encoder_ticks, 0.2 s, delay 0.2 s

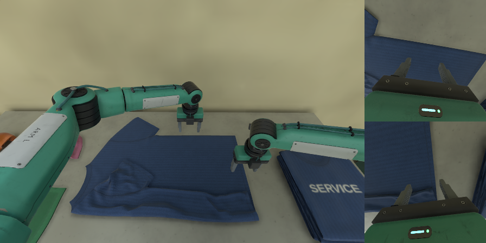R joints 75 57 -97 124 72 -79 70, 445 -242 893, -1 0 -100, 0 -100 0, 75. L joints 82 7 -99 70 86 -78 63, 647 -36 893, -1 0 -100, -2 -100 0, 75. Torso joints 682. Base. Head 0 46. Camera 137 -2 1474, 69 0 -72, 0 -100 0
2906,2693,946,3461,2873,1149,2839,75,2982,2131,919,2843,3028,1165,2762,75,682,0,0,2048,2047,2569

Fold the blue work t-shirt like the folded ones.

2915,2662,959,3373,2900,1149,2780,64,2989,2208,915,2847,3040,1173,2688,64,682,0,0,2048,2047,2569
